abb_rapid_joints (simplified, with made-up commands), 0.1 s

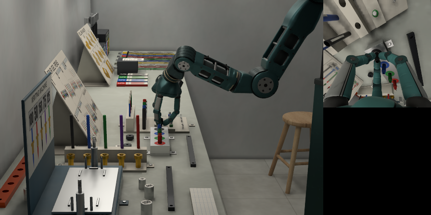R joints -68 21 94 -36 -86 -120, 319 418 63, 7 15 -99, -99 -7 -8, 9, tips 0 -13 152, 11 7 152, -11 6 152. Torso joints 676. Base. Camera -1227 1226 564, 86 -45 -25, -46 -89 1
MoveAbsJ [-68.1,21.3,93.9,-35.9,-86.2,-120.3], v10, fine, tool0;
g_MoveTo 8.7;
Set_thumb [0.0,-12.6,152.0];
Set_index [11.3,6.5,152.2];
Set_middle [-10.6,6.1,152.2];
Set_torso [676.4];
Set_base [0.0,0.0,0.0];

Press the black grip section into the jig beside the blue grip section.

MoveAbsJ [-68.1,21.3,93.8,-35.9,-86.3,-120.4], v10, fine, tool0;
g_MoveTo 0.0;
Set_thumb [0.0,-9.0,150.6];
Set_index [6.4,3.9,149.7];
Set_middle [-5.6,2.9,149.4];
Set_base [0.3,0.0,0.0];
